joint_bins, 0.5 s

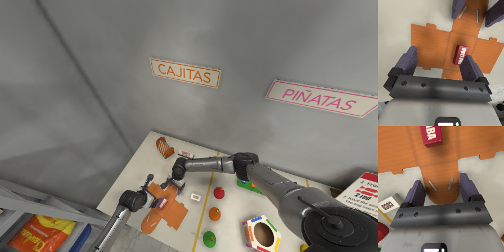R joints 35 31 -67 76 72 -61 -73, 458 -141 19, -11 41 -91, 96 26 0, 75. L joints 43 16 -77 76 57 -55 -19, 489 -21 64, 8 -41 -91, -96 -27 4, 93. Torso joints 495. Base. Camera 219 -50 861, 49 -42 -76, -65 -76 0

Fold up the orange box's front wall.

125 131 129 136 121 136 130 196 128 115 128 83 152 144 91 253 129 128 128 128
